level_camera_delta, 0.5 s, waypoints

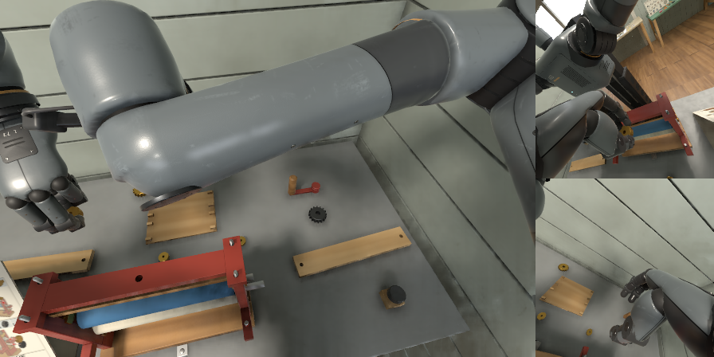R -121 288 279, 1 100 0, -2 0 100, 54, tips 17 12 123, 27 82 125, 6 82 124, -16 82 121. L -296 320 199, 0 100 1, -53 -1 85, 16, tips 17 -32 123, 25 -63 124, 6 -65 124, -14 -43 56. Base. Head 0 50. Camera 677, 0 77 64, 100 0 0

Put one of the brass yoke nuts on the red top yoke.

R498499499500500500500t500500500i500500500m500500500r500500500 L498500499500500500484t502481494i499507498m500512495r500500500 B500500618
